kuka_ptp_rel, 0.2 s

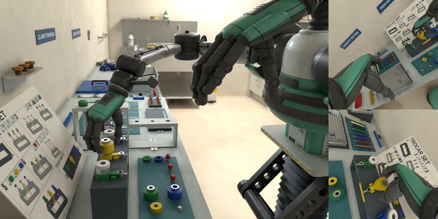R joints 92 34 -95 90 79 -49 18, 550 -19 159, 0 -1 -100, 73 69 0, 49, tips 15 15 125, 24 79 125, 6 79 125, -10 41 65, -21 40 59. L joints 91 90 -45 137 95 -95 48, 324 275 378, 0 0 -100, -100 0 0, 96, tips 15 12 123, 21 -106 124, 4 -106 125, -13 -107 122, -28 -104 102. Torso joints 343. Base. Camera 476 653 483, -11 -94 -32, -99 11 2

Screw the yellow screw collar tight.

R: PTP_REL {A1 -3.33, A2 -2.11, A3 4.48, A4 -8.44, A5 16.44, A6 -4.10, A7 -31.47}
R: GRIP(49.1)
R: SET_ring({ring_x 0.0, ring_y -0.6, ring_z 1.0})
R: SET_little({little_x 0.4, little_y -1.0, little_z 1.5})
L: PTP_REL {A1 -0.15, A2 0.18, A3 -0.13, A4 0.19, A5 -0.09, A6 0.26, A7 0.04}
SET_torso({t1 1.4})
